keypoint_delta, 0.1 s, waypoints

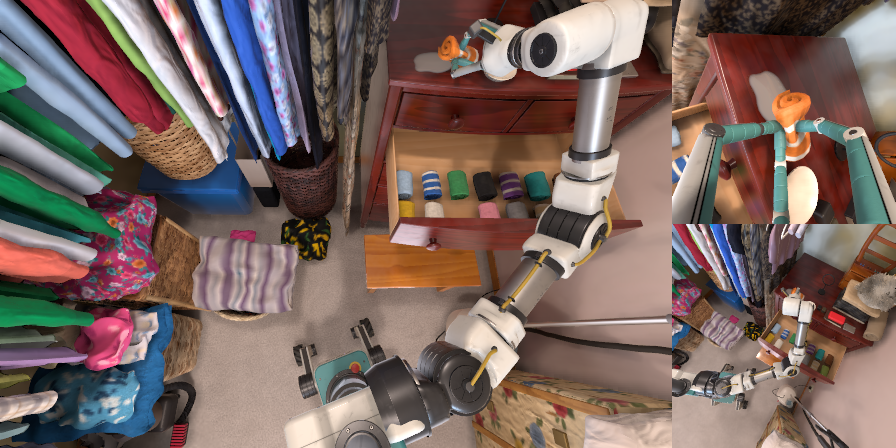R 290 497 610, -16 68 72, 79 -35 50, 10, tips 0 -10 198, 12 14 200, -5 -3 196. Base. Camera 1669, 0 93 36, 100 0 0

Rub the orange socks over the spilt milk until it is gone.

R500500500508496505492503495t500512495i481482491m512498496 B500500500
